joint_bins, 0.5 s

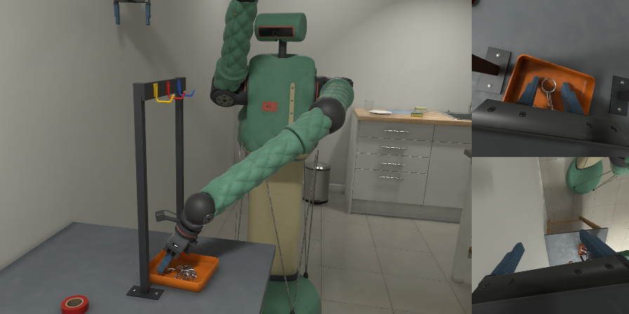R joints 134 -15 65 115 36 97 65, 271 -598 728, 0 0 -100, 0 100 0, 110. L joints 90 -8 -126 54 -38 41 -59, 877 -318 27, -6 -50 -86, -99 11 0, 44. Torso joints 694. Camera 1911 -28 614, -97 -9 -24, -10 100 3

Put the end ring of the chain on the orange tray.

128 128 128 129 128 127 128 255 147 143 130 152 130 130 134 102 130
